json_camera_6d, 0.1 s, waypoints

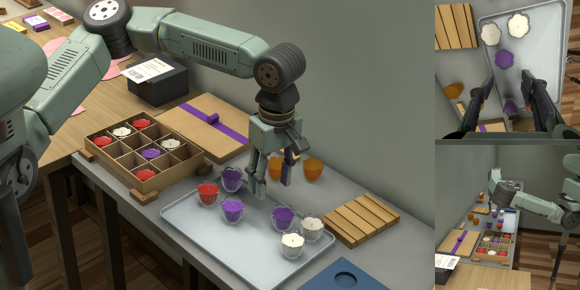R 102 70 1256, -1 82 58, -85 30 -44, 54. Base. Camera 877, 0 -82 -58
{"arm": {"position": [0.102, 0.070, 1.256], "rotation": [0.534, 0.491, -0.688, -0.845, 0.302, -0.441], "gripper": 0.054}, "base": [0.000, 0.000, 0.000]}

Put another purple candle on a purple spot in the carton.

{"arm": {"position": [0.126, 0.105, 1.250], "rotation": [0.504, 0.498, -0.705, -0.863, 0.291, -0.412], "gripper": 0.054}, "base": [0.000, 0.000, 0.000]}
